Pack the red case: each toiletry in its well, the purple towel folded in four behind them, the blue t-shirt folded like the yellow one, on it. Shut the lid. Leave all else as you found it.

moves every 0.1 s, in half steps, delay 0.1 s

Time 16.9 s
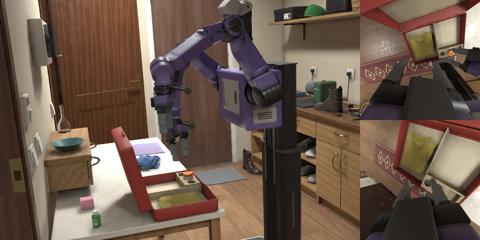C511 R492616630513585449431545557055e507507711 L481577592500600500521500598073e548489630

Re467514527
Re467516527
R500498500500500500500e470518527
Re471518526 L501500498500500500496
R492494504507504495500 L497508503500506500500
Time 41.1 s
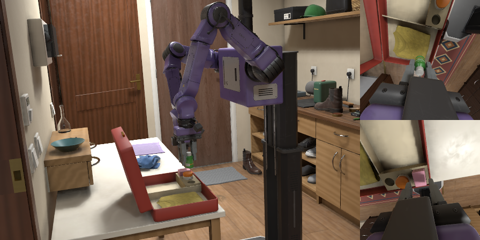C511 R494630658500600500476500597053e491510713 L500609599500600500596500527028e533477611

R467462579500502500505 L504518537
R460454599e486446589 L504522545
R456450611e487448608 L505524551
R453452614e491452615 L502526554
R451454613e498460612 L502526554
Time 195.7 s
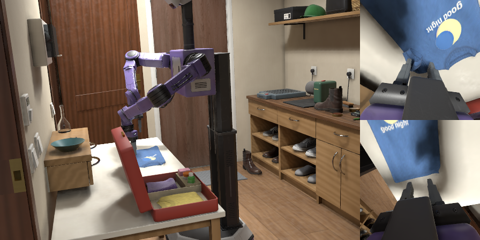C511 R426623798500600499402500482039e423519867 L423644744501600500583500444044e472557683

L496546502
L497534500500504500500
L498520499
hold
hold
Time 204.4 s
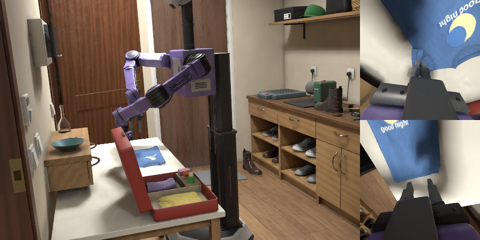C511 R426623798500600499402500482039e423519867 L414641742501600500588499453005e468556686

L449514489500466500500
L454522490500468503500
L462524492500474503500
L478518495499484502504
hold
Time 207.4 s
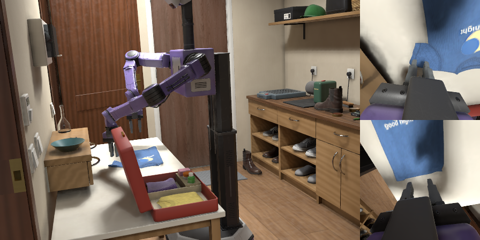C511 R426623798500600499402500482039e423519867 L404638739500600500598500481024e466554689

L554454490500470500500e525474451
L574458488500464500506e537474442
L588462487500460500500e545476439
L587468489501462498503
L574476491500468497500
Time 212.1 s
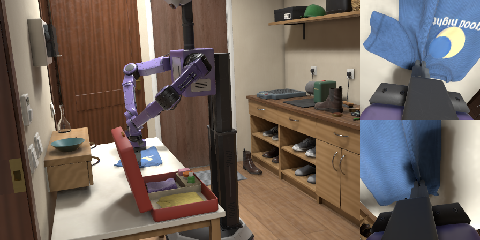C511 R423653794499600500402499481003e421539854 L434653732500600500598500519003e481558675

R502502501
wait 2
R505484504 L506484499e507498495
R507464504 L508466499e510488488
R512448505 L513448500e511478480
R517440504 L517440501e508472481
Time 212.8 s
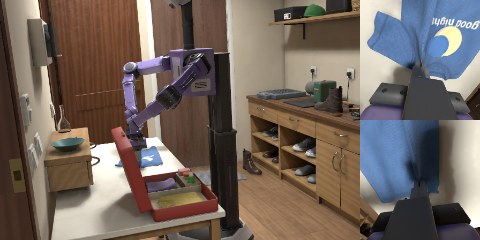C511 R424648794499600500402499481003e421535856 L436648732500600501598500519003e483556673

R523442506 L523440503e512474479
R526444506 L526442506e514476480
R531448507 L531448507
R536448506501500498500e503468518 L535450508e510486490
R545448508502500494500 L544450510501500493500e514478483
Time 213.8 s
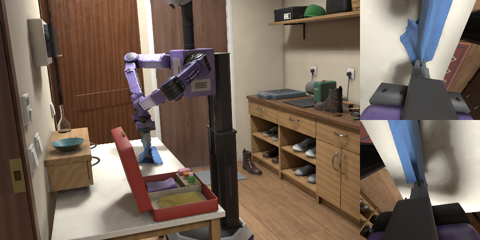C511 R439627797507600501402507482003e422522862 L451627735507600502598492518003e488547665

hold
hold
hold
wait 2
R513490503499500494500 L513490503502500494500
R527480504502500488500 L527480504503500487500
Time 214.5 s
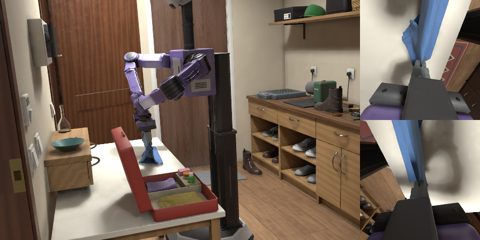C511 R439627798508600502402509482003e422521863 L451627735509600502598491519003e487546665

R541474507502500481500e504498511 L541474507504500483500
R548476508505500478500 L548476508505500478500
R549482509506500474500 L549482509506500474500e503500500
R546488510504500473500 L546488510504500473500
R541492507505500475500 L539492509505500475500
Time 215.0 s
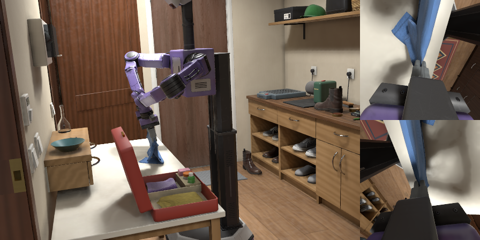C511 R448622799523597504404523482003e422521865 L460622737523597505596477518003e488545665

R531494507504500480500 L531494507504500480500
R520496504 L519496505503500487500
R509498502501500493500
R504500501 L503500500
hold
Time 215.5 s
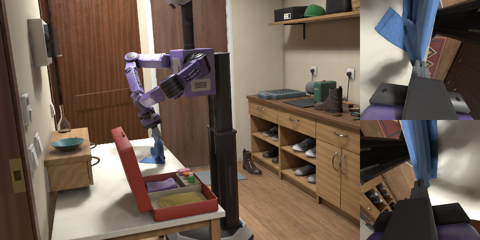C511 R453621800533594506408534483003e423522865 L465621738534594507592466518003e488545665

hold
hold
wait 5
R509506502501500498500 L510504503501500496500
R517510504502500494500 L519510505501500493500
R519516505 L520516504
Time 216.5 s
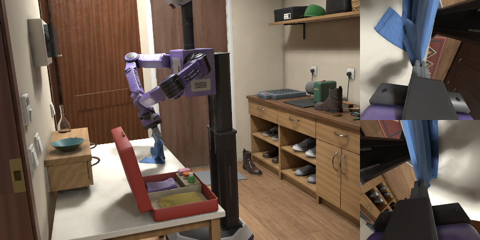C511 R454622800534594506408535483003e422523864 L466622738535594507592465518003e487545665

R512518502501500496500e498520499 L512520502501500496500
R496520499500500497500 L496520499
R480520496 L480520496
R459518493 L461518491
R446516490 L446514490
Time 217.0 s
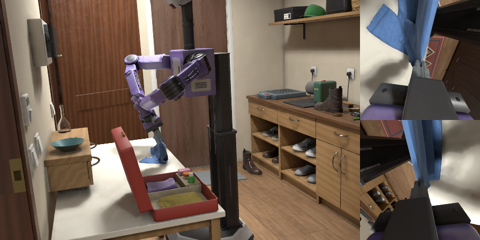C511 R454626800537593507409537483003e422526864 L466626738537593507591462517003e486547666

R445512488 L444510490e480508515
R451508491 L451508491
R468504495 L469506493
L485502496
hold
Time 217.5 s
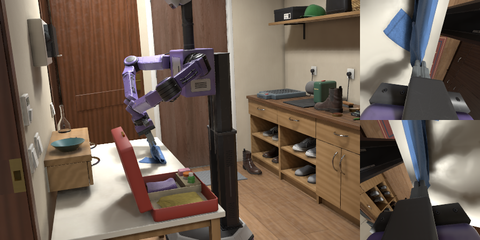C511 R444628799537593507409537483003e422527863 L456628736537593507591462517003e483548669

hold
hold
hold
hold
hold
hold
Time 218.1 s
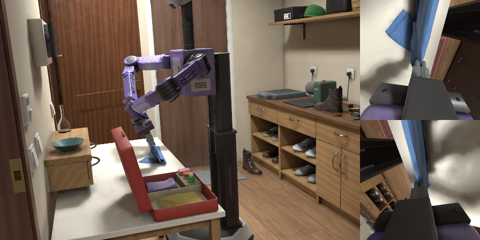C511 R444628799537593507409537483003e422527863 L456628736537593507591462517003e483548669

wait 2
R491506498501500496500 L493506499501500496500
R483512496501500493500 L484512497501500493500
R474520494502500488500e499532489 L473522496502500488500
R467528493503500487500 L467528493503500487500
R467534493504500483500 L467532493504500483500
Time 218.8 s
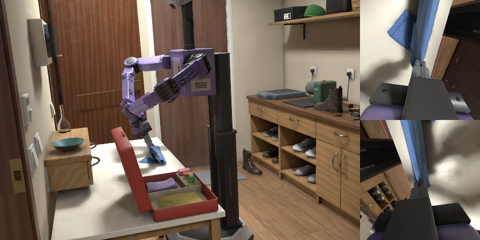C511 R440631798542591508411542483003e421531861 L452631735542590508589457517003e479549672

R471536494504500480500 L469536493505500481500
R475540495505500478500 L475540495505500478500
R477540497505500478500 L478540495503500477500
R481536498504500480500 L481534498504500480500e474530541
R487528497503500484500 L486526499503500484500
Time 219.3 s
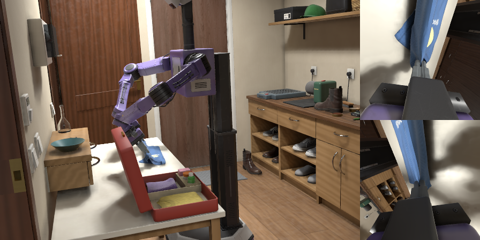C511 R435639797555583511419556485003e422541854 L446639734556582511581443515003e473555680

R494516498500500490500 L494516501
hold
hold
hold
L500500500
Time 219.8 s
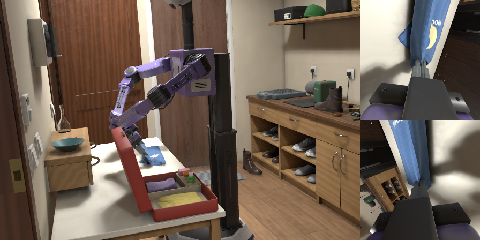C511 R434641796559580511421560485003e422544852 L446641734559580511579440515003e471557683

hold
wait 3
L500500500501500498500
hold
hold
hold
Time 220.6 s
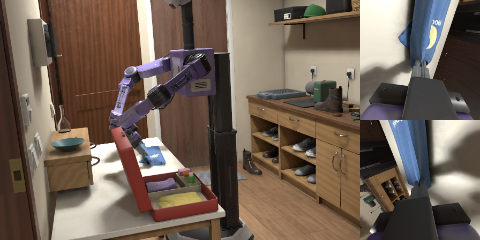C511 R434641796559580511421560485003e422544852 L446641734559580512578440515003e471557683

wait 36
R493508499 L494508498
R486514499 L485514496
R477518497 L478518495
R471516494 L471516494
R468514492 L467514493
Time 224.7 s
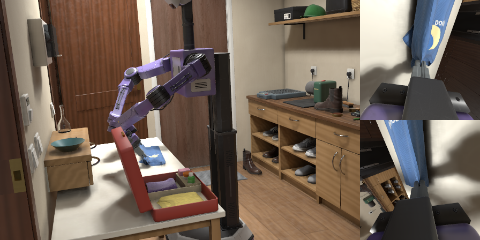C511 R430644796559580511422560485003e422546850 L442644733560579512578439515003e470558686

R467512493 L467512493
R473510496 L471510494
R480508496 L480506496
R488504498 L488502498
hold
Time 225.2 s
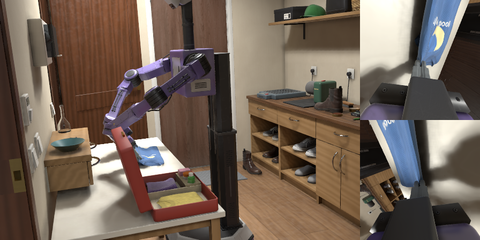C511 R425646795559580511421560485003e423548846 L437646732560579512578439515003e467559690

L498500499
hold
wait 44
R496504499 L497504500499500502500
R493510499500500503500 L493510499
R491516498499500504500 L491516498499500504500
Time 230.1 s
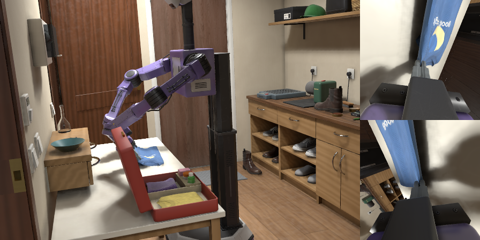C511 R424646795559580511421560485003e423549846 L436646732559580511579440515003e467559691

R490520497499500507500e504512498 L488520498499500507500e505512507
R491520498498500509500 L490520500498500509500
R491518498498500509500 L491518498497500510500
R493510499499500507500
hold
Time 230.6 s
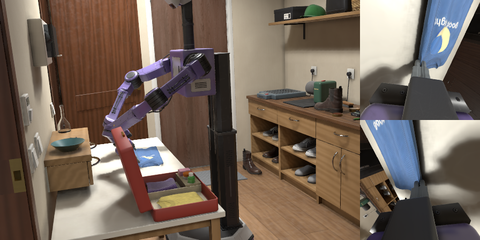C511 R422650794554583510418555485003e424550845 L434650732554583510582445516003e467561692

L500502500
hold
hold
L500500500500500500509
hold
R500500500500500500510 L500498500500500500510
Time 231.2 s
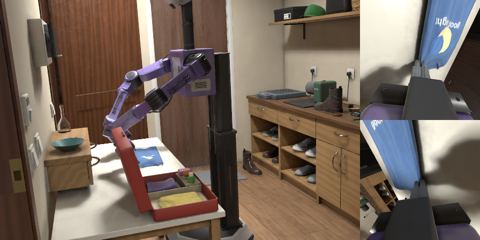C511 R422650794554584510418554485003e424550845 L434650732554584510582445516004e468561692

R500500500500500500506 L500498500500500500505
hold
hold
R503498500500500500507 L500498500500500500507
hold
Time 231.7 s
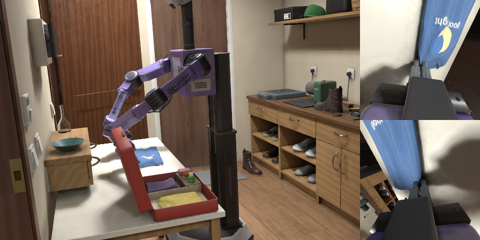C511 R422650794554584510418554485013e424550845 L434650732554584510582445516008e467561691

R500498500
hold
L500500500500500500503
R500498500
R500498500500500500503 L502498501
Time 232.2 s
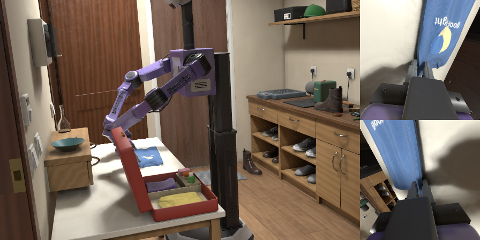C511 R422650794554584510418554485016e424550845 L434650732554584510582445516018e467561691

L502498501
hold
L500500500
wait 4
R496492499499500502500 L493492499500500503500
R488484498499500504500 L487484497500500503503
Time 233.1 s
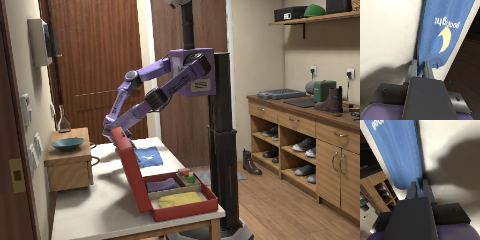C511 R422650794553584510418554484019e423550846 L434650732554584510582445516018e467561691

R484474497498500506500 L484472497501500506500
R484468497498498509505 L487468497498500509503
R493464496494496511500 L496464502495494512500
R500462497491490514507 L508462506491488514504e519476458
R507460495486484517500 L521462512489482517500
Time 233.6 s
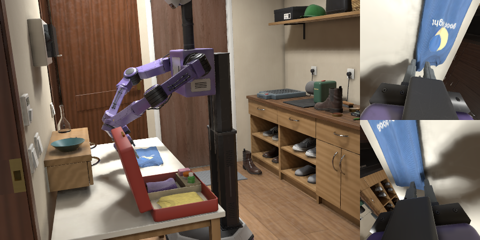C511 R420643794547588508414548481028e422543849 L432643732548587509585452519027e468556686

R511460493484478520504e495462540 L530460517488476521504
R515462491481472520500 L536462519487472523500
R515464489481470520503 L539464522487468523503
R512468489481468520500 L539468525488466521500
R509476486483468517500 L538474523489466520500
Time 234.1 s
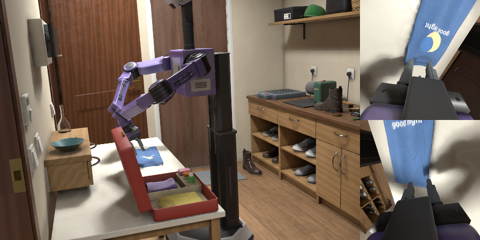C511 R422635792532595504414531459035e421535857 L439635736530595508586469541034e475549675

R507484485484468513500 L533482522490466518500e526490475
R504488483485470511504 L529488524492468516504
R504492480488470511500 L528492526493470518500
R503492477488470511500 L527494527493470518500
R504494473490470512500 L526494529495468519500
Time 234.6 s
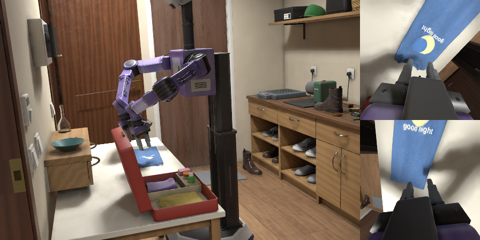C511 R423632788522598500424517437039e421533857 L446632741515599508577484562038e480547671

R504494470490470512503e499504489 L526494529496468517503
R505494468491470511500e499504486 L524496530496468517500
R507496467491468511500e499506486 L523496532496468515500
R507496467492468509500e498504483 L522496533496466515500
R507496467492466509500 L520496532497466513500
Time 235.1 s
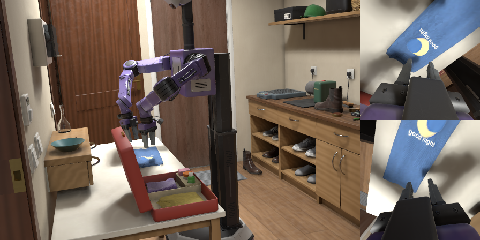C511 R424631781514599498440507420042e421534854 L451631747501600506561495579041e480548671

R507496467492466506500 L519496531497466513500
R507498467492466506504 L517496532498466512504e491516514
R508498468493468505500 L515498533500466510500
R507500469496466505500 L513500531502466507505
R508502471497464503500e501512477 L509504533503464505500
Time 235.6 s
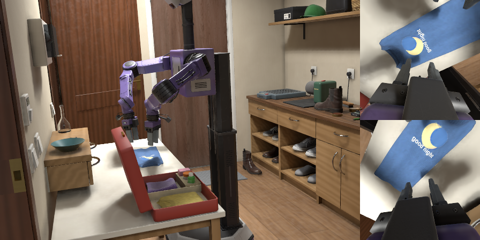C511 R426631774510599496461501408046e420535849 L455631754491600504539500592046e478551674

R508506471497460503500e502518476 L507506532502460504500
R511512470497458500500 L506510536500458503500
R513516469498456499503 L505514538500454503500
R514518470500454497500 L505518538502454501500e481530539
R514518470501456498500 L506520536500456500503e484534539
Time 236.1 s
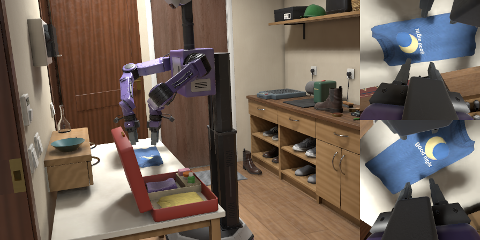C511 R428633768511599499492499400049e421539842 L456633762488599501508499600046e473556681

R513518475500460500500 L503518531500460500500
R511518478500464500500 L503518528500464500500
R508514484500472500500 L502514523500472500500
R506510489501480498500 L502510517500480500500
hold
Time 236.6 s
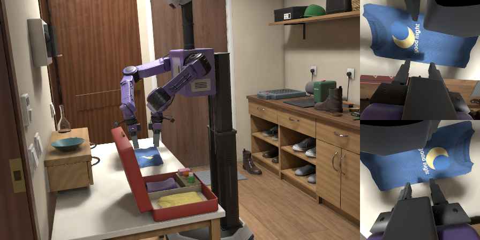C511 R430637763512599502517500402049e422542836 L457637767488599498483500599049e470561687

R503502497
L502500501
hold
hold
hold
R499520502e505518504 L499520502
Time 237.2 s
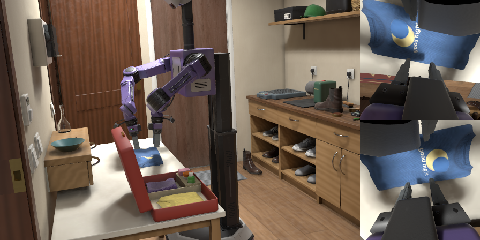C511 R430637763512599503519500402049e423543835 L457637768488599498481500598049e470561688

R499542504 L497542503
R501558506 L496558502e510528513
R502562504 L496562502e511530515
R500554503 L499554502e511526512
R499544502 L499544502e507520511
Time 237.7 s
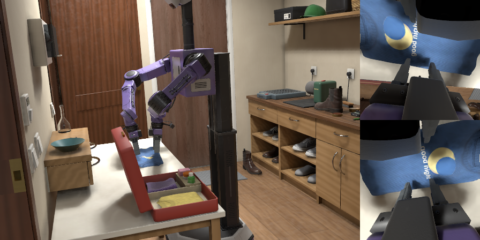C511 R430648763512599503519500402049e425550834 L456648768488599498481500598049e472566691

R500532500 L500532500
R502522501 L500522500
R500512500
hold
hold
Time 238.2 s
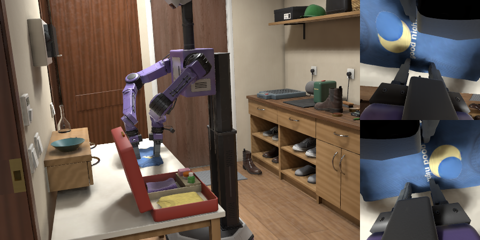C511 R430652763512599503519500402049e426553833 L456652769488599498481500598049e472568692

hold
R500502500500500500494 L500502500500500500492
hold
L500502500500500500503
hold
